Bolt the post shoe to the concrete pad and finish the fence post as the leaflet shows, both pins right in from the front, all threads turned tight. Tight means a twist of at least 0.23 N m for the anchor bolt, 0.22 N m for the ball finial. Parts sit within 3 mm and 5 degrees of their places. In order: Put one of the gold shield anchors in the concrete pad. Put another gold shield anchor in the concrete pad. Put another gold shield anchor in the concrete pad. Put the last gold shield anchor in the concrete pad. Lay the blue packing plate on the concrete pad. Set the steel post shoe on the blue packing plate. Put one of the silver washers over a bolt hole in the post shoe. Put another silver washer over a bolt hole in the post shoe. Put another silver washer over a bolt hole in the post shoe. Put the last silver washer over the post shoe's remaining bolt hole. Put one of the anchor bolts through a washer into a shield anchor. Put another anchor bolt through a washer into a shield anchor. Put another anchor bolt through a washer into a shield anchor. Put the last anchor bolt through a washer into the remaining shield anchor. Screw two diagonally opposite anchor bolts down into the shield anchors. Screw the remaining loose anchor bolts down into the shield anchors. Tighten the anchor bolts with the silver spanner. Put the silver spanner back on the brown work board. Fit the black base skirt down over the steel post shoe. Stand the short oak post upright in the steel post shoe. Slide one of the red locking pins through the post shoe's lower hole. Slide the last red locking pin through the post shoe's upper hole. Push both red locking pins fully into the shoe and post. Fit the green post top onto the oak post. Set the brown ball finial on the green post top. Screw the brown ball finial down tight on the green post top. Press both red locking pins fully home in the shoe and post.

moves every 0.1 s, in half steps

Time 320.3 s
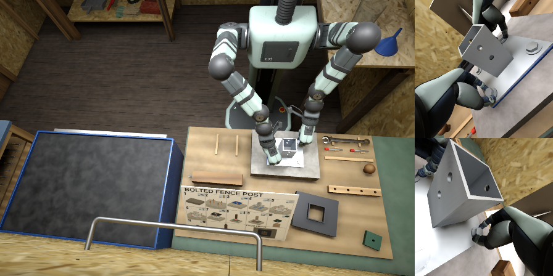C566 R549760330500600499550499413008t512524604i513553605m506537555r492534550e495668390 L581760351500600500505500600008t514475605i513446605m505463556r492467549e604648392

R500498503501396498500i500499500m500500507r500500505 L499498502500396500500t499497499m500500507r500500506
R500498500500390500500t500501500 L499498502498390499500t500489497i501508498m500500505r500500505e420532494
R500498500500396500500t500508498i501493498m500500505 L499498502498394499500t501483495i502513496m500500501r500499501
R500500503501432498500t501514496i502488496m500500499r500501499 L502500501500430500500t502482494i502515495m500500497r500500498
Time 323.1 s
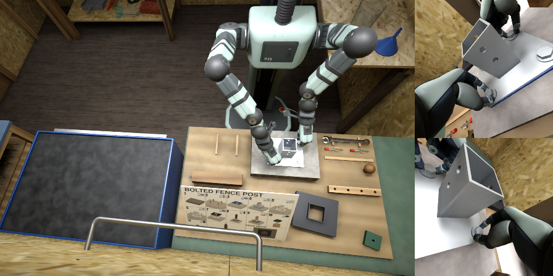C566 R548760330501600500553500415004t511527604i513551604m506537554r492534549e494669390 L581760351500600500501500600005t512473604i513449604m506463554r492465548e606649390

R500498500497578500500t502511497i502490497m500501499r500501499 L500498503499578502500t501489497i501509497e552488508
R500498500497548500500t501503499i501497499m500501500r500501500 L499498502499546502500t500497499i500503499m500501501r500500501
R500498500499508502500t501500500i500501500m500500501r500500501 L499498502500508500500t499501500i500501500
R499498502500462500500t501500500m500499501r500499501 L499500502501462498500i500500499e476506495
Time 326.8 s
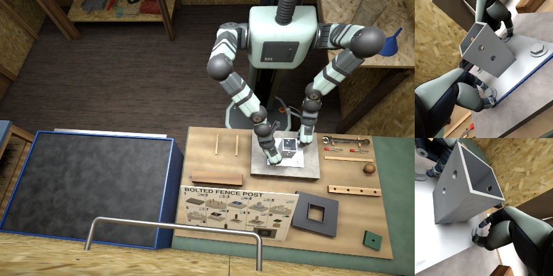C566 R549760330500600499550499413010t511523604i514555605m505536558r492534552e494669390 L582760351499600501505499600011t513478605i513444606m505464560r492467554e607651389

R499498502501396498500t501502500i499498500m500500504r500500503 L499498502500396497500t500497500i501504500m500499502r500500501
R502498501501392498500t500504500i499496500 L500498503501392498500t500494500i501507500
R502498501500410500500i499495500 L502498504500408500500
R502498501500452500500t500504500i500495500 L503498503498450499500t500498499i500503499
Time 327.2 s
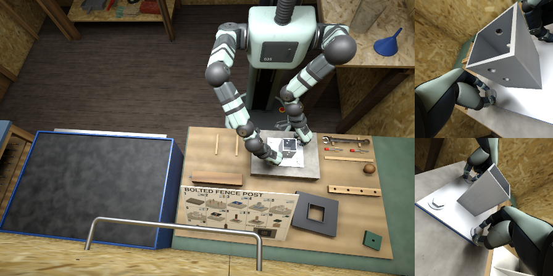C566 R548760330500600499598500480007t512525604i513553606m505536563r492534555e494676388 L581760351499600500428499570007t512475605i513448606m505463562r492467555e591656389

R502500504500504500500t500501500i500497499 L503500503498504499500t501493498i501509497m500500499r500500499
R503500505500558500500t501507498i502492497m500500498r500500499 L502500504500558500500t502486495i502514494m500500497r500500497
R502498504500594500500t502513496i503486495m500500497r500500497e477472514 L502498504500594500500t502482494i502516494
R499498504500606500500t503517494i503485494 L502498504500606500500m500500497r500500498
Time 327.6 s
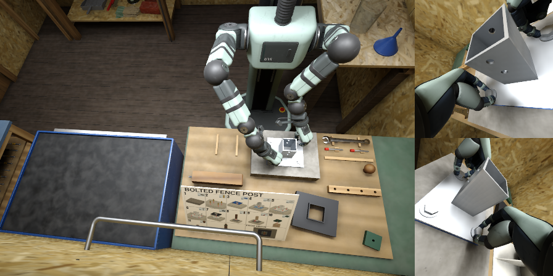C566 R548760330501600499585499448005t511526604i514551605m505536561r492534554e492672389 L581760351500600500456500590005t514474604i513450605m505463560r492466553e596653390

R502498504499602502500i502484494m500500497r500500498 L503498503499602502500i503516494m500500497r500500498e595480500
R502498504499594502500m500500497r500500498 L503498503499594502500r500500498e583480508
R500496503499588502500t504514496i501485495m500500498r500500498 L503498503499588502500t500486495i503515494m500500498r500500498e565484511
R502496501497562500500t502506498i501493498m500500501r500500499 L500498503499562502500t500494498i501507498m500500499r500499500e542492507
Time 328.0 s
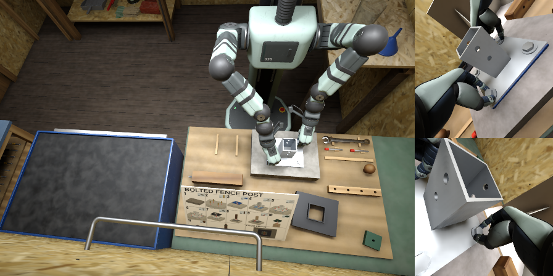C566 R548760330500600500529500404004t511527604i513551605m505537558r492534551e499668390 L581760351500600500527500596005t514473604i514449606m505463557r492466551e612648391

Rt499500500i501500500r500500501 Lt500501500i499500500m500500501r500500501
R500498503500480500500t500500499i501501500 L500498503500480500500i499500500e491504495
R500498503500440500500t501500500i501501500 L500500503501440498500t499501500e465512488
R497498503501418498500t501500500i500501500 L499500502501416498500t500501500i500500499m500500501e448524481
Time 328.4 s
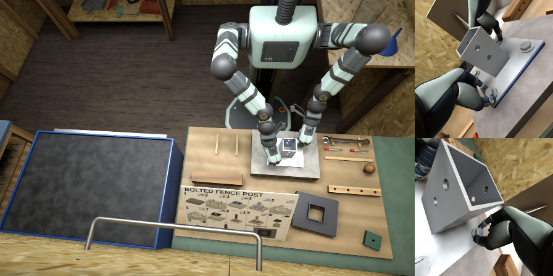C566 R549760330500600499540499408007t511524604i514552605m505537559r492534552e497668390 L582760351499600500516500599007t514474604i513446606m505463558r492466552e611649390

R499498502501406498500t500499500i500502500 L499498502501404498500t500502500i500500499e424528484
R499500502500398500500t502502500i499496499m500500503r500500503 L499498502500398500500t499499500i500504499m500501504r500500504
R499498502500394500500t502510498i500490497m500500501r500500502 L499498502498394499500t500491498i501510498m500501503r500500503
R502498501501400498500t502516496i501484495m500500498r500501498 L499498502498400499500t501485496i503516495m500500499r500499499
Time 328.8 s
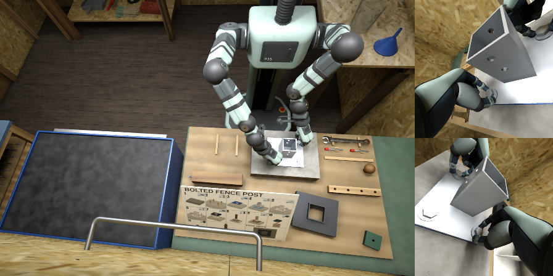C566 R549759330500600499592499461007t512525604i513552605m505536561r492534554e492673389 L581760351499600500444499583007t513476604i513449605m505464561r492467554e594654389

R502500501500442500500t501516495i502484494r500500498 L500500503500442500500t502482495i503517494m500500497r500500497
R502498501500494500500t501516495i503484494m500500497r500500498 L500500503500492500500
R502498504500550500500t500516495m500500497r500500498 L500498503500548500500m500500497r500500498
R502500504500590500500t499516495 L502500501500590500500r500500498
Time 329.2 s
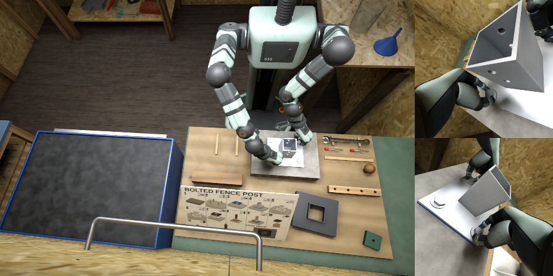C566 R549760330501600499597499477005t513526604i513550605m505537558r492534552e493674388 L581760351499600500430500571005t511474604i514450605m505464558r492466551e592655389

R500500503500604500500m500500497r500500498e490474512 L502500501500604500500t504484494m500500497r500500498e581478496
R500500503499604502500 L502500504500604500500e595480497
R499500502499596502500t504515495m500500498r500501498 L502500504499596502500i503517493m500500498r500499498e580478508
R499498502499592502500 L500500503499590502500e565482514
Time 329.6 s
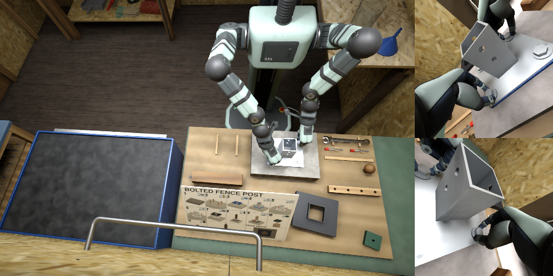C566 R549760330501600499555499416005t510526604i514550605m505537554r492534549e495669390 L581760351500600500499500600004t514473604i513449605m506463555r492466549e609649390

R499498502499568502500t502508498i501492498r500500499 L500498503500566500500t500492498i501509497r500500499e545492510
Rt499500500i500499500m500500501r500499501 L500498503500532500500t499500500i499500500m500500501r500501501
R499498502500486500500t499500500i500501500 L500500503500488500500t499501500i499500500e494504495
R497500503501446498500t500500499 L499500504501446498500t499501500e467510490
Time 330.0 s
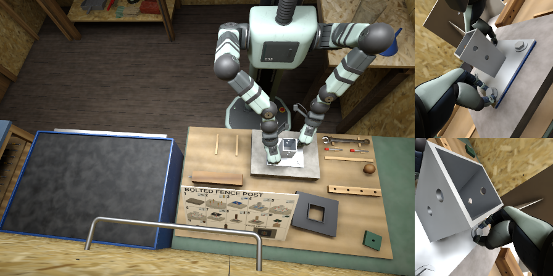C566 R549759330500600499524499403007t510524604i514552605m505537554r492534549e500668390 L582760351499600499531501595007t514475604i513447606m506463555r492466549e614648391

R497500503501422498500t500500499i500501500 L497500503503422500500t499501500i500500499e452522482
R499500502501406498500t500499500i500501500 L497500500501406498500t500502500i500500499e427526484
R500498503501398498500t503500501i499500500m500500508r500500506 L499498502501398498500t499499500i500502499m500500507r500500506
R500498503498392499500t503507499i500493498m500500507r500500505 L500498503498392499500t499497499i500504499
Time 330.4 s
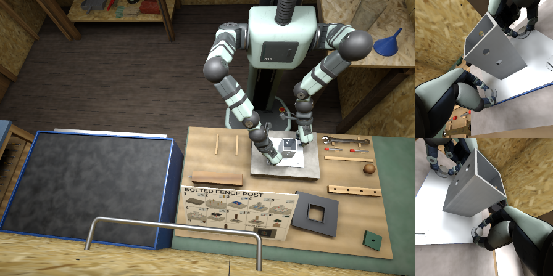C566 R549760330500600500573500432009t510523604i514553606m505537555r492534550e492671390 L581760351499600501475499597009t513476604i513446605m506463555r492466549e599652389

R500498503498398499500t503514496i501486495m500500502r500500502 L500498503498396499500t500489498i501510498m500500504r500499503
R502498501500434500500t502517494i503482493m500500497r500500498 L500498503500432500500t502484495i503515495m500500498r500499498
R502498501500482500500t501515495 L502500501500480500500t503484495i503516494
R502498504500538500500t499514495m500500497r500500498 L503498503498538499500t503484495m500500497r500500498
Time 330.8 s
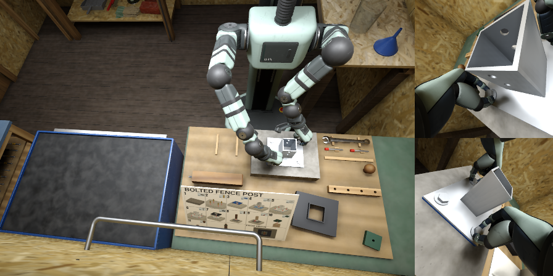C566 R548760330500600499599500485005t513527604i514551605m506536558r492534552e494676387 L581760351499600500425499566005t511474604i514449605m506464560r492466553e590656389

R502498504500584500500m500500497r500500498 L502498501498584499500m500500497r500500498e545478500
R502498504500602500500i501485494r500500498 L500500503500600500500r500500498
R502498501500604500500m500500498r500500498e506478508 L500500503500604500500m500500497r500500498e592478498
R500498500500600500500 L502500504499600502500e586478508
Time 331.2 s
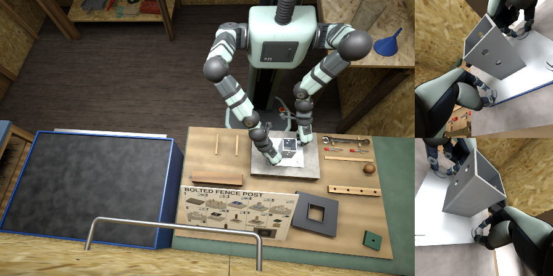C566 R549760330501600500565499424005t509526603i513551605m506536555r492534550e492670390 L581760351500600500487500599004t512474604i514450605m506464556r492466550e604651389

R499498502499590502500t504515495m500501498r500501498 L502500504499590502500t503484495m500500498r500499498e568480514
R499496502499572502500t502509498i501491497m500500499r500500499 L500498503500572500500t502490497i501510497r500500499e550490509
R499496502499538502500t500502500i500498500m500500501r500500501 L500498503500538500500t500499500i500502500m500500501r500500501
R499498502500498500500t499500500i500501500 L500498503500498500500t499501500i500501500
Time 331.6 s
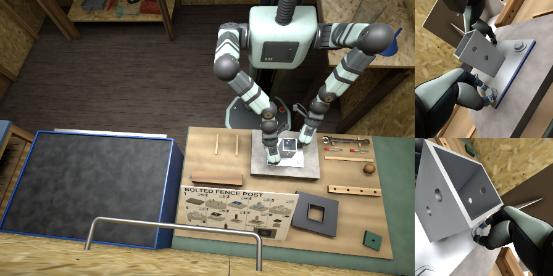C566 R549760330500600500519500402006t509525604i513551605m506537554r492534549e501668390 L581760351499600499537501593005t514474604i514448606m506464554r492466549e615648391

R497498503500454500500t500500499 L500500503503454500500t498501500i500500499e470508492
R497500503500424500500t500500499i500501499 L497500503503424500500t498501500e458522482
R499500502501408498500t500499500i500501500 L496500502500410500500t499502500i500500499e435528481
R500500503501400498500t504499501i500502501m500500504r500499504 L499500502500400500500t500499500i499499500m500500505r500501504
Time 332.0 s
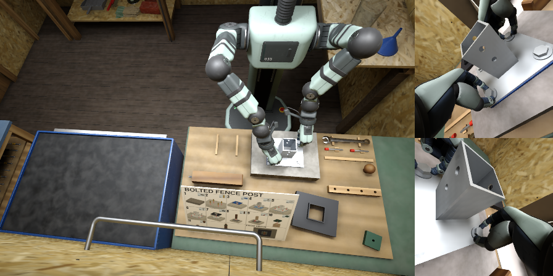C566 R549760330500600500563500422008t509524604i513553605m506537555r492534550e493670390 L581760351499600500489499599008t512475604i514446605m506463555r492465550e605651389

R500498503500394497500t504506499i501495499m500500507r500500505 L502498501498392499500i499498500m499500507r500501506
R500498503500394497500t504513497i502488497m500500503r500500502 L500498503500392497500t501494499i500504499r500500504
R503498503500424500500t502517495i502484494m500500498r500500498 L499498502500422500500t502487496i501511497m500499500r500499500
Rm500500497 L502498501500470500500t503482494i503516495m500500497r500500497
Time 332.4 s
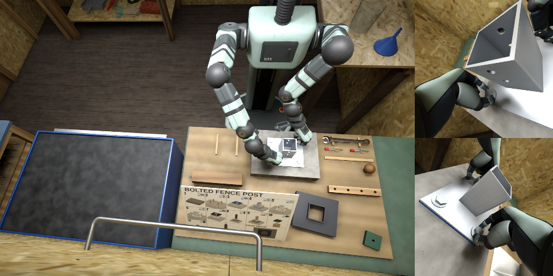C566 R548760330501600499598499479005t513526604i514552605m506536559r492534553e494676387 L581760351499600500429499571006t512474604i513447605m505464562r492466555e590656389

R503498503500526500500i502485494m500500497r500500498 L503498503500526500500i502513495e515496497
R502498504500576500500t500515495m500500497r500500498 L503498503498576499500m500500497r500500498
R502498504500600500500i502486495r500500498e483472514 L502498501500598500500r500500498
R500498503500604500500m500500498r500500498 L502498501500602500500m500500497r500500498
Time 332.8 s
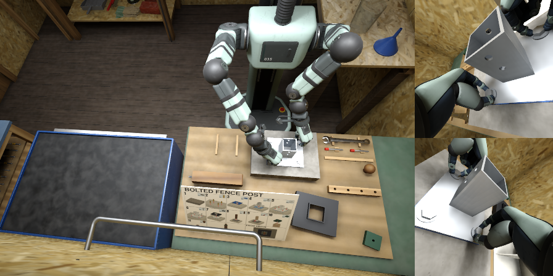C566 R549760330500600500581499441005t512526604i513551605m506537555r492534550e491672390 L581760351500600501463499593004t513473604i513449604m505463557r492466551e598653389

R502498501499600502500 L502500501499600502500t501484495i502513496r500500498e588478505
R502498501499594502500 L503498503499594502500e570478513
R499498502497580500500m500501499r500501499 L502498501499580502500m500500498r500499498e555486510
R500498500497546500500 L500498500499546502500t500486495i503515495
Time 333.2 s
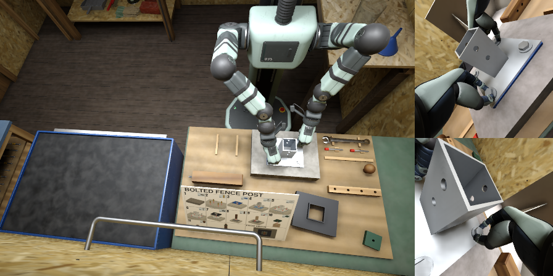C566 R549760330501600500531499405005t511527604i513552605m506537554r492534549e500668390 L581760351500600500525500597004t514472604i513447605m505463555r492466549e613648391

hold
L500498500500502500500m500499499r500499499
Rr500501499
hold
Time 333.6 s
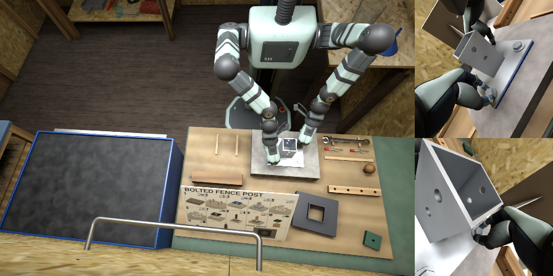C566 R549760330501600499518499402005t511526604i513551605m506538553r492535548e501668389 L581760351499600499538501593004t513472604i514448605m505463553r492465548e615648391

Rt502511497i502490497 Lt500489497i501510497
Rt500503499i500497499r500499501 Lt500497499i500503499
R499498502500490500500t500499500i500501500 L500500503500490500500t500501500i500499500
R500498503502460501500 L500500503501458498500e467504495
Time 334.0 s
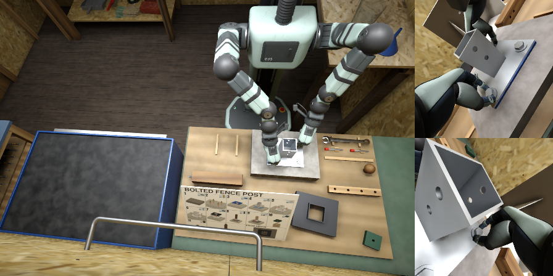C566 R549760330500600499525499403008t511524604i513552605m506538553r492535548e501668390 L582760351499600499530501595007t513474604i514447605m505462553r492464547e614648391

R500500503503430500500i500501500 L500500503501430498500i500499500e454516486
R497500503501412498500t500499500i500501500 L496498502500412500500t500501500e439526482
R497500503500400497500i500502500 L496498502500400500500t500502500i500499500
R500498503501396498500t501500500i500498500m499499509r500499508 L499498502500396500500t500494499i499505499m500501509r500502508
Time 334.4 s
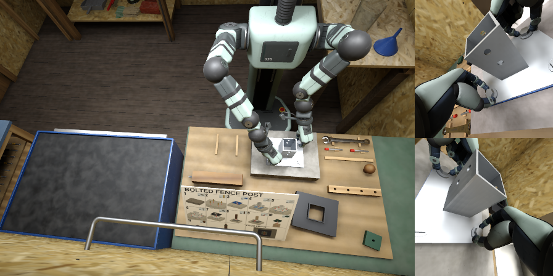C566 R549760330500600499575499433010t511523604i513554605m506538553r492534548e492671390 L581760351499600500473499596010t512476605i514446605m505462553r492464547e601652389

R502498501501392498500t501500500 L499498502501394498500t501486497i500511497m500501506r500502505
R503498503500414500500t501503500i500499500 L500500503501414498500t502481494i501515494m500500502r500500501
R502500501500460500500t501509498i501494498m500500501r500501500 L502500501498458499500i502513495m500500497r500500498
R502500504500516500500t502515496i502488496m500500497r500500497 L503498503500514500500t504482494i502514495r500500498
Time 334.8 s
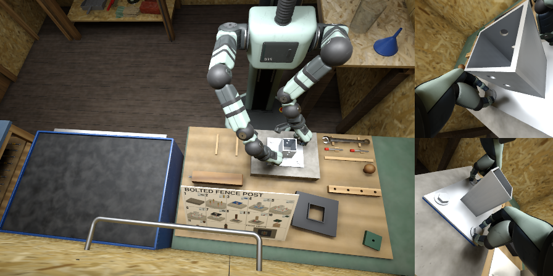C566 R548760329500600499599500486006t512526604i513552605m505536562r492534555e495677387 L581760351499600500424500566004t510473604i513449604m505463558r492466551e589657389

R502500504500570500500t502515495i502486495 L503498503500568500500t505482494m500500497r500500498e538482499
R502498504500598500500t502515495i502486495m500500497r500500498e477472514 L503500503500598500500
R502498504500604500500m500500497r500500498 L503500503500606500500m500500498r500499498
R502498504499602502500r500500498 L503500503499602502500e588478505
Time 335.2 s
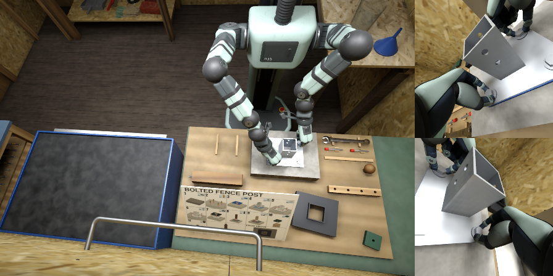C566 R548760330501600500564500423004t511527604i513552605m505536557r492534552e491671390 L581760351500600500488500599004t513473604i513449605m506463554r492465549e602652389

R503498503499596502500t504514496m500500497r500500498 L503500503499594502500t502483494m500499498r500499498e573478513
R502498501497586500500t503512496i502489496 L502498501499586502500t501486495i502511496m500499499e559486511
R502498501497556500500t501505499i501496499m500500501r500501500 L502498501499554502500t500495499i501505499r500500501
R502498501500516500500t499500500i500501500r500500501 L502498501500516500500t499501500i500501500m500501501
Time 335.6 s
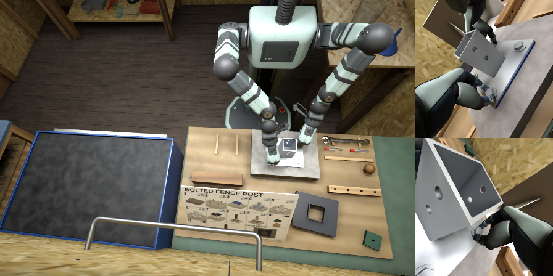C566 R549760330500600499519499402005t510526604i513552605m505536556r492534550e501668390 L581760351499600499536501593006t514473604i513448605m506463553r492465548e614648391

R502498501500470500500t500499500 L499500502501470498500t499501500i500500499e480506496
R499498502500434500500i500501500 L497502503501434498500t499501500e456514486
R497498503501414498500t502500500i500501500 L497500503502414501500t499501500i500499500e442524482
R499500502501404498500i500501500 L499498502500402500500t500502500i500498500e418526488
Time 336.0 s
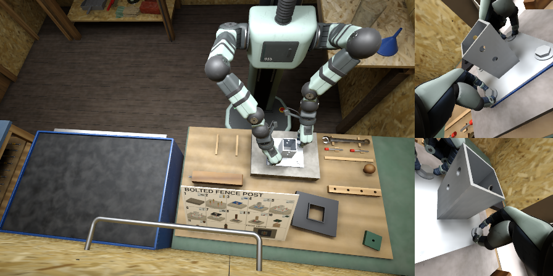C566 R549760330500600500564500424008t511524604i513554605m505536557r492534551e493669390 L582760351499600501487499599008t513476605i513446605m506464554r492465549e607650389

R502500501500396500500t502500500i500499500m500500506r500500504 L499498502500396500500t500497499i500499500m500500508r500501507
R500498500498392499500t501506499i500497499m500500505 L499498502500392500500t501490498i501506499m500500507r500501505
R500498500500410497500t501513497i501490498m500500501r500501501 L500500503501408498500t502483495i502512496m500499502r500500501
R502500501500450500500t502518494i502486495m500500497r500500497 L503500503500448497500t502482494i502514495m500500497
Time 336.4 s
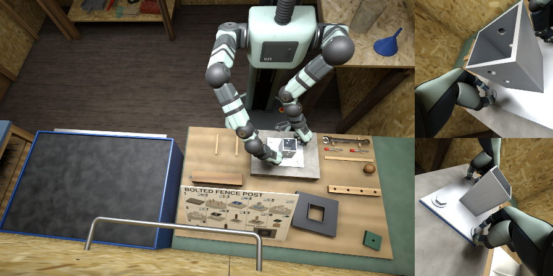C566 R548760330501600499599499484005t513527604i513552605m505536560r492534554e494676387 L581760351499600500426499567005t512473604i514448604m506463559r492465552e591656389

R503500503502504501500t501515495i502486495 L503500503498502499500r500500498
R505498504502560501500t500515495i502486495m500500497r500500498 L503500503500558500500t503483494m500500497r500500498
R502498504500594500500r500500498e477472514 L504500501500594500500i502512496r500500498
R502500504499602502500m500500497r500500498 L503500503500602500500m500500497r500500498
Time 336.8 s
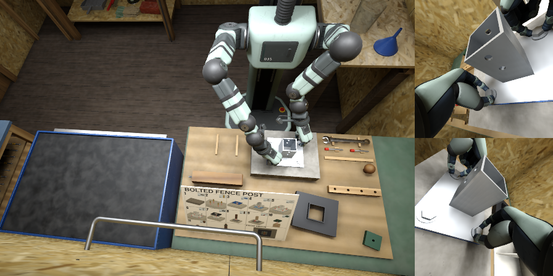C566 R548760330501600500580499440004t511528604i513552605m505536557r492534550e491672389 L581760351500600500465500594004t513473604i513448604m506463555r492465550e595653390

R502500501499604502500t503515495r500500498 L503500503500604500500e596478499
R502500501499596502500 L504500501500596500500t502484495m500499498r500499498e586478508
R500498500497590500500t503514496i502487496m500500498r500501498 L503500500499590502500t502486495i502512496m500499499e566482512
R500498500497560500500t501506498i501494498m500500499r500500499 L502498501499562502500t500494498i500505498r500500499e542492507
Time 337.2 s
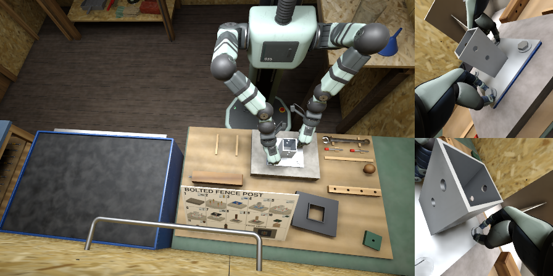C566 R549760330501600499524499403004t511527604i513552605m505536554r492534548e498668390 L581760351500600499532501595004t514472604i514448604m506463553r492465548e612648391

Rt499500500i500501500m500500501r500500501 Lt499500500i499500500m500501501r500501501
R500500500500480500500 L500500500502478501500t499501500i500500499e491506495
R500500503500440500500t501500500i500501500 L499500502503438500500i501500500e465512488
R497500503501418498500t501500500i500501500 L496500502501418498500t499501500i501499500e448524481
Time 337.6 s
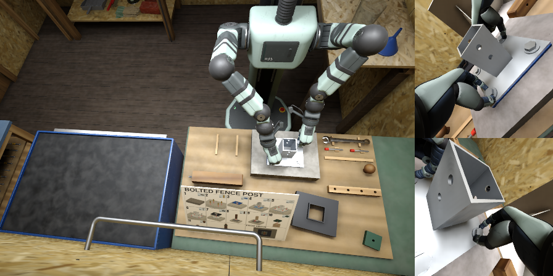C566 R549760330500600499539499408007t510525604i513553605m505536555r492534549e496669390 L582760351499600500515500599006t513474604i513446604m506464554r492466549e611649390

R497500500501404498500t501499500i500502500 L497498500500406500500e422526486
R499498502500396500500t502504499i500499500m500500507r500500506 L499498502500398500500t500497499i499499500m499500508r500501506
R499498502500392500500t502511497i501492498m500500505r500500504 L499498502498392499500t501490498i500506499m499500506r500500505
R502498501500402500500t502518495i502486496m500501501r500501500 L499500502498402499500t502483495i501512497m500499502r500499501
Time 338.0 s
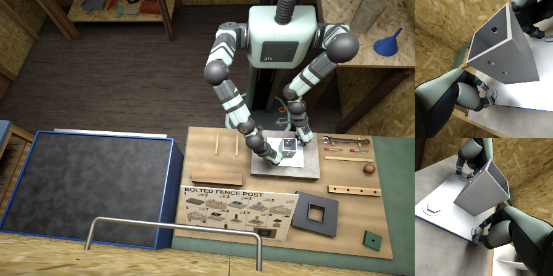C566 R548760330500600499595500469005t513527604i513552605m506536560r492534554e492674389 L581760351499600500436500577006t511474604i513447604m505464560r492466553e593654389

R502498501500442500500t501518494i502486495m500500497r500500498 L500500500500442500500t503482494i502513496m500500497r500500498
R504498501500490500500t500516495i502486495r500500498 L500500500500490500500i502512496r500500498
R503498503500548500500t500515495m500500497r500500498e479490509 L502498501500546500500t506483495i502512496m500500497r500500498e524488500
R503498503500590500500r500500498 L501498498500590500500r500500498
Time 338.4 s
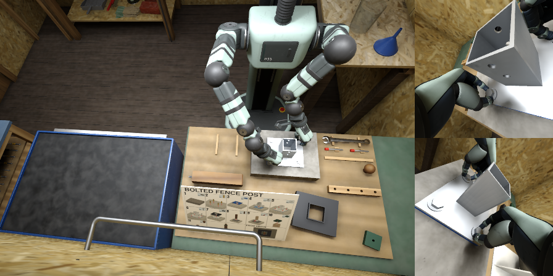C566 R548760330500600500592500461004t513527604i513551604m506536556r492535550e492675388 L581760351500600500443500582004t510472604i514448604m505464556r492466551e592655389

R502500501500604500500m500500497r500500498 L500500500500604500500m500500498r500500498
R502498501498604499500 L500500500500606500500m500499498r500500498e592478500
R502498501497596500500m500501498r500501498 L500500500500598500500e583478508
R500498500499590502500 L499500502499590502500t504486495i501511496r500499498e566480512
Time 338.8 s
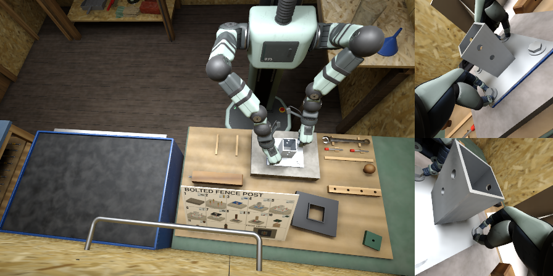C566 R549760330501600499547499412004t512527604i513551604m506537554r492535549e494669390 L582760351500600500508500600004t511472604i514448604m505463554r492466549e609649390

R500498500499568502500t501508498i501493498 L499498502499568502500t502493498i501506498r500500499e543490508
R500498500499532502500t501500500i500500501m500499501r500499501 Lt499500500i501500500m500501501r500500501
R497498500500488500500t501500500i500501500m500499501 L496500502502488501500t499501500i501500500e495504496
R499500502500446500500t501500500 L495500503502446501500t499501500i500499500e469510489
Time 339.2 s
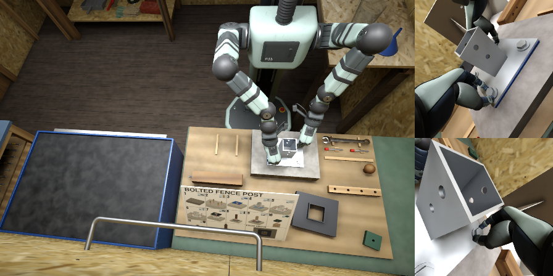C566 R549760330500600500530500405007t512525605i513552605m506536554r492534549e499669389 L582761351499600500526500597005t511473604i514447605m505464554r492465549e613648391

R497500503500422500500i500501499 L495500503501422498500t500501500e452522482
R497498503501408498500t500500499i500502500 L496498502501408498500t500502500i500499500e428526485
R499498502501398498500t501501500i500501501m499500508r500499507 L499498502500398500500t503500500i499498501m500500508r500501507
R500498500501392498500t501506499i501497500r500500506 L499498502498392499500i499502501
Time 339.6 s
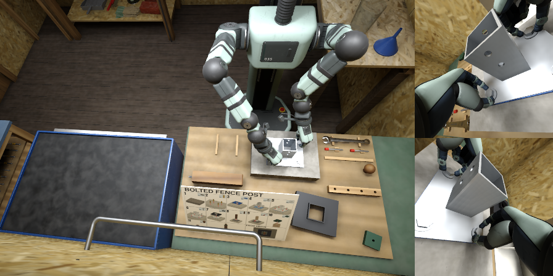C566 R549760330500600499585500447009t513524605i513554605m505536558r492533553e491672390 L581760351499600501457499590008t511475604i513444605m505464559r492466553e599652389

R500498500501396498500t501513497i501491498m500501504r500500503 L500498503498394499500t502499500
R502500501500432500500t501519494i502485495m500500498r500500498 L502498501498430499500i500505500
R503500503500480500500 L502498501500480500500t502495499i501504499
R505498504500538500500i502485494m500500497r500500498 L503498503500536500500t502488497i501509497m500500498r500500498
